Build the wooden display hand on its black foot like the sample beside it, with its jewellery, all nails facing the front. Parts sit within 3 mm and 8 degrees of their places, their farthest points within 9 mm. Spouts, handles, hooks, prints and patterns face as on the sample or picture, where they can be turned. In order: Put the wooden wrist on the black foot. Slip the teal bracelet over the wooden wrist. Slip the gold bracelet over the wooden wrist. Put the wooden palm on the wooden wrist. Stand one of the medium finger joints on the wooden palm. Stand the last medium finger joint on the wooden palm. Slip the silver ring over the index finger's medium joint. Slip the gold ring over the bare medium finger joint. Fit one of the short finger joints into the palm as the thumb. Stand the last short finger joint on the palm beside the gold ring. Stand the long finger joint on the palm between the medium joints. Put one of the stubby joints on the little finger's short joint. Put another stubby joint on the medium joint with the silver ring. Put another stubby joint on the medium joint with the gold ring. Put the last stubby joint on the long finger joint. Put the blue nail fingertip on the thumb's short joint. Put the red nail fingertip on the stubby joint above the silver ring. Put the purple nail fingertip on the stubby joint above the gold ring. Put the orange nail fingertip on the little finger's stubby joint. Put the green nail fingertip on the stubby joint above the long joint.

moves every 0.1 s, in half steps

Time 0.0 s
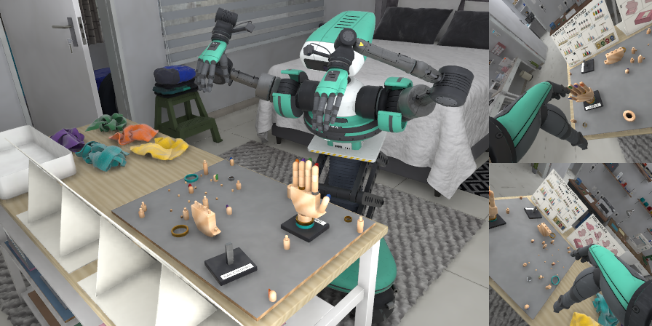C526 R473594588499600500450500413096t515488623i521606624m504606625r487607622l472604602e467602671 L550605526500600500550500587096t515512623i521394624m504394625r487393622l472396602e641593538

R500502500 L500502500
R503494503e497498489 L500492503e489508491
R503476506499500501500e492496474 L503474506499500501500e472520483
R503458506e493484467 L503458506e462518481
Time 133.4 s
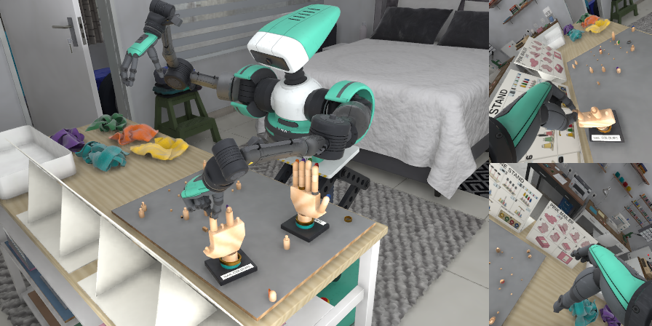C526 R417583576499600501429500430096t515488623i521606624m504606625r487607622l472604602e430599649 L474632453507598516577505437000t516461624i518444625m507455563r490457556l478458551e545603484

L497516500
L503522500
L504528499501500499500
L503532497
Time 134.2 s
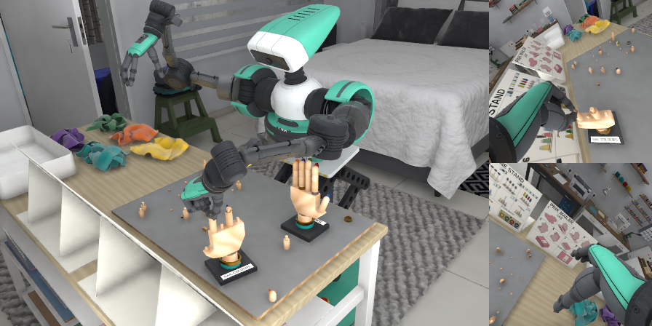C526 R417583576499600501429500430096t515488623i521606624m504606625r487607622l472604602e430599649 L474633453506598517577506437000t515460623i516444625m507455563r490457556l478458551e544604484

L500506494
L499502496
hold
hold
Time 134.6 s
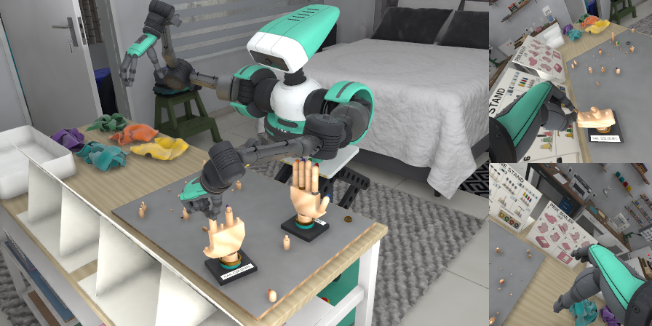C526 R417583575499600501429500430096t515488623i521606624m504606625r487607622l472604602e430600648 L473633453507598517577505437000t515460623i516444625m507455563r490457556l478458551e542604485

Lt501487495i502514494m500499500
Lt501492497i502508497
L503502500t500497499i500503499m499500500
Lt500501500i500499500m500501500
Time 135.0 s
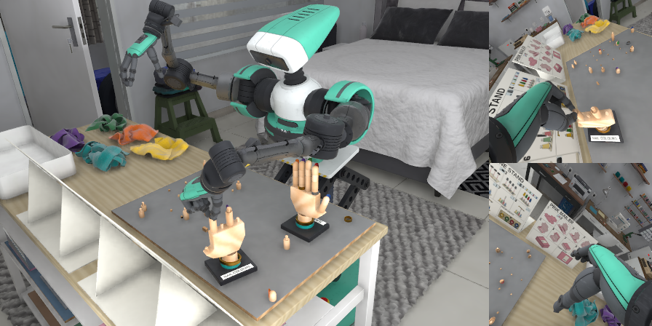C526 R417583576499600501429500430096t515488623i521606624m504606625r487607622l472604602e430599648 L473633453507598517577505437000t515461623i516443625m507455563r490457556l478458551e542604485

Lt500501500i500499500
L500498500t500502500i500499500
L499486501t500502500i499498500
L499476501496500501500t500506500i499495500m500500502r500501501l500501501
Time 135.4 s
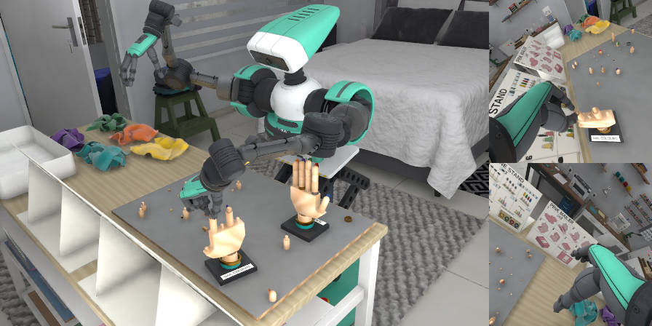C526 R417583575499600501429500430096t515488623i521606624m504606625r487607622l472604602e430599648 L473631453507598516577505437000t515464624i516441625m507456563r490457556l478458551e541603486

L499480501489500506500t500506501m500502504r500500503
L503488503482500510500t500505501m500501506r500502506l501502505
L506496503479500510500r500501503l501501504e568492469
L504498504483500508500t500502500i500499500r500503504l501502504
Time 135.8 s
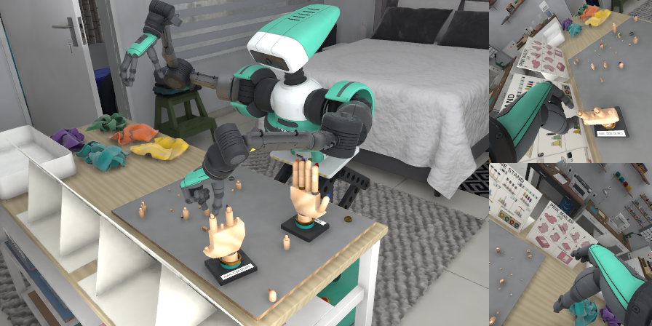C526 R417583575499600501429500430096t515488623i521606624m504606625r487607622l472604602e430599649 L473628452502600505577501436008t515469624i515436625m507457568r490459561l479461555e551602482

L501496504489500506500m499500502r500502504l500500504
L500494503m499500502
L500496500m500500502l500500502
Lm500500502r500499501
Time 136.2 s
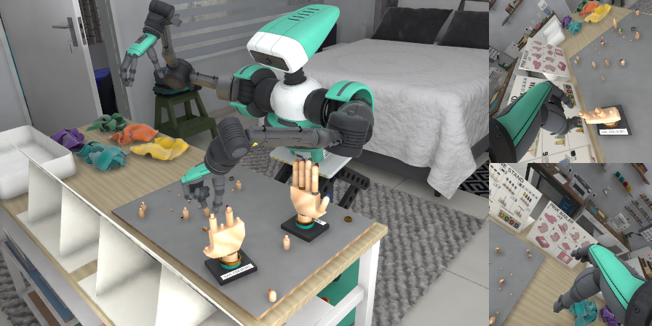C526 R417583575499600501429500430096t515488623i521606624m504606625r487607622l472604602e430599649 L473627453500600500577500436009t515470624i515435625m506457571r490460565l478461559e555601480

Lm500500502r500499501
Lm500500502
Lm500500502
Lt500505501i499494501
Lt500517502i499481502
Lt500531501i499468500m500499501
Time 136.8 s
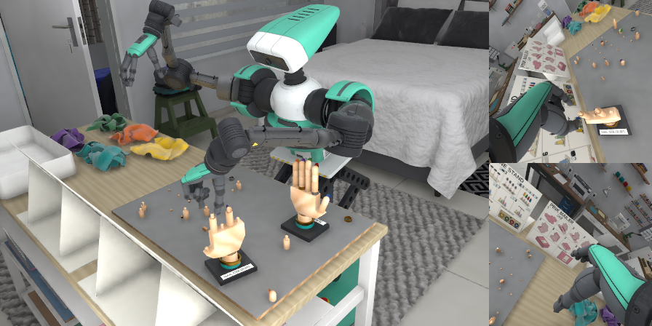C526 R417583575499600501429500430096t515488623i521606624m504606625r487607622l472604602e430599649 L473627453500600500577500436027t515481626i514422627m506457574r490460566l478461559e555601480

Lt500533498i500470498
Lt500525496i501479496
hold
hold
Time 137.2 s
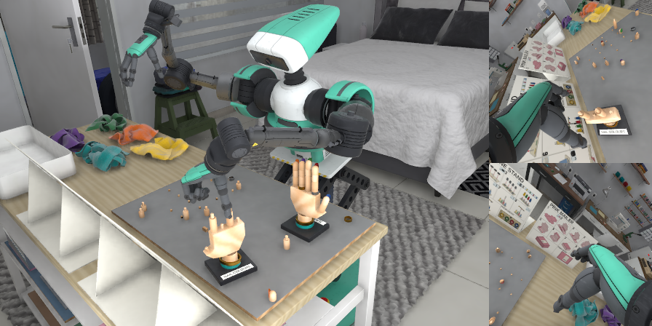C526 R417583575499600501429500430096t515488623i521606624m504606625r487607622l472604602e430599649 L473627453500600500577500436069t515511623i515399625m506456574r490460566l478461559e555601480

hold
hold
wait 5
Le500484503
Le501474504
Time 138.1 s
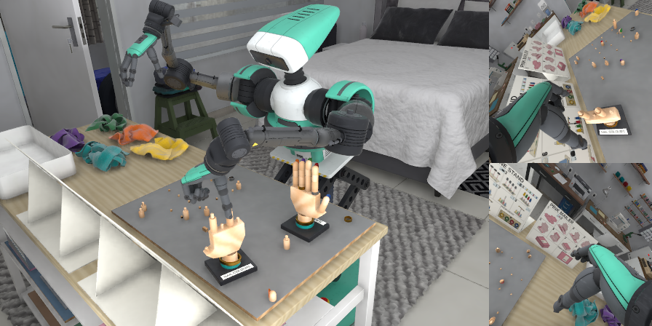C526 R417583575499600501429500430096t515488623i521606624m504606625r487607622l472604602e430599649 L473627453500600500577500436069t515512622i515399625m506456574r490460566l478461559e555600481

Le504468507
Le501468507
Le500466508
Le497468508
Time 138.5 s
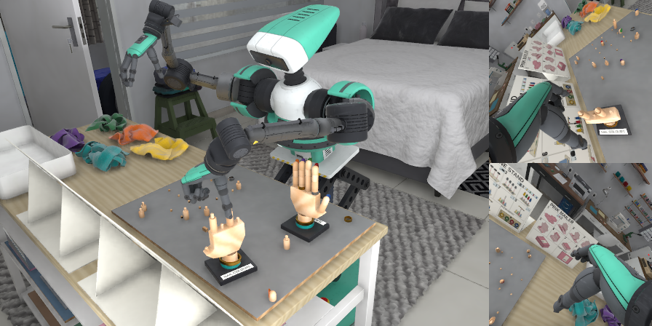C526 R417583575499600501429500430096t515488623i521606624m504606625r487607622l472604602e430600648 L473627453500600500577500436069t515512622i515399625m506456574r490460566l478461559e556594482

Re503492500 Le497470511
Le494472511
Le491474511
Le491470514
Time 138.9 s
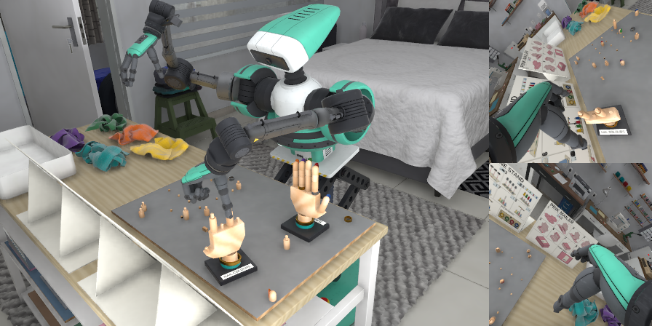C526 R417583576499600501429500430096t515488623i521606624m504606625r487607622l472604602e430599649 L473627453500600500577500436070t515512622i515399625m506456574r490460566l478461559e555588484

hold
L501500501
hold
hold
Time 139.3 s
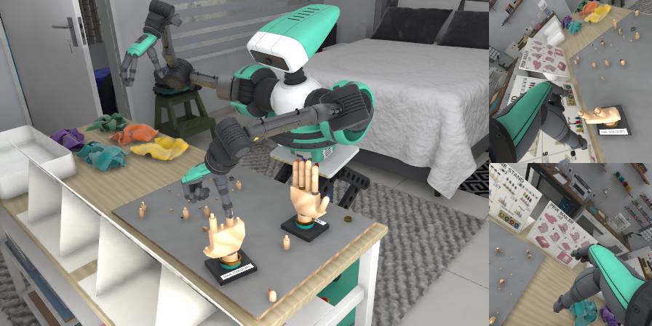C526 R417583576499600501429500430096t515488623i521606624m504606625r487607622l472604602e430599649 L473627453500600500577500436070t515512622i515399625m506456574r490460566l478461559e555586485

hold
hold
hold
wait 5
L501502504t501498501i500499500
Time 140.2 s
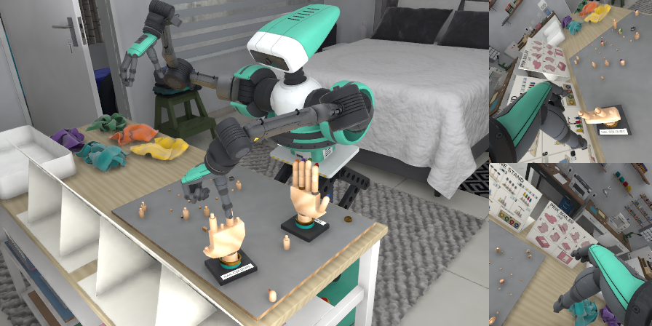C526 R417583575499600501429500430096t515488623i521606624m504606625r487607622l472604602e430599649 L473627453500600500577500436070t515512622i515399625m506456574r490460566l478461559e555586485

L501500524500506500500t501487502i500505500
L501500547500512500500t500484500i500511500
L501512575500516500500t500485496i500512497e541498490
L504526598500518500500t500488489i500511490e551516481
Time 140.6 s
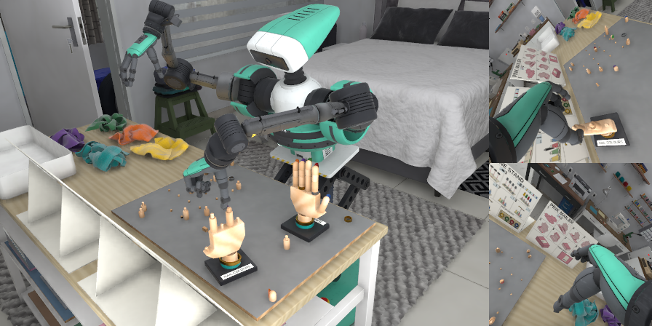C526 R417583576499600501429500430096t515488623i521606624m504606625r487607622l472604602e430599649 L473628464500600500571500430045t515494621i515412624m506456574r490460566l478461559e559585484

L503532606500520500500t501488484i501512483e548528481
L503534606500522500500t500494490i501509486e531532483
L502534607501522501500t500495493i500503493
L502534607501520501500t499499499i499499501
